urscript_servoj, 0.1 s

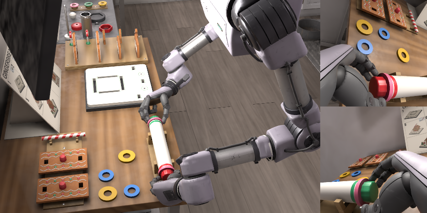R joints -40 25 97 133 -40 -69, 203 -178 914, 18 85 -50, 96 -5 26, 42, tips 15 18 124, 23 76 125, 5 75 125, -12 41 59, -27 39 53. L joints -30 4 112 53 -67 18, 226 103 915, -31 -84 -45, -87 6 49, 43, tips 14 -19 124, 23 -76 125, 5 -76 125, -12 -42 61, -27 -39 55. Torso joints 651. Base. Camera 459 1032 1926, -17 -77 -61, -98 22 0
servoj([-0.6998, 0.4354, 1.6914, 2.3292, -0.6934, -1.1968]) # right
rq_move(142) # right
set_thumb([0.015, 0.018, 0.124]) # right
set_index([0.023, 0.076, 0.125]) # right
set_middle([0.005, 0.075, 0.125]) # right
set_ring([-0.012, 0.041, 0.059]) # right
set_little([-0.027, 0.039, 0.053]) # right
servoj([-0.5279, 0.0664, 1.9608, 0.9190, -1.1764, 0.3188]) # left
rq_move(142) # left
set_thumb([0.014, -0.019, 0.124]) # left
set_index([0.023, -0.076, 0.125]) # left
set_middle([0.005, -0.076, 0.125]) # left
set_ring([-0.012, -0.042, 0.061]) # left
set_little([-0.027, -0.039, 0.055]) # left
set_torso([0.651])
set_base([0.000, 0.000, 0.0000])

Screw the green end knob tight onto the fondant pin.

servoj([-0.6110, 0.3944, 1.4363, 2.6071, -0.9961, -1.6799]) # right
set_ring([-0.012, 0.041, 0.061]) # right
set_little([-0.027, 0.038, 0.055]) # right
servoj([-0.4158, 0.0358, 1.9123, 0.8060, -1.4399, 0.5766]) # left
rq_move(141) # left
set_thumb([0.015, -0.018, 0.124]) # left
set_ring([-0.012, -0.041, 0.065]) # left
set_little([-0.027, -0.038, 0.058]) # left
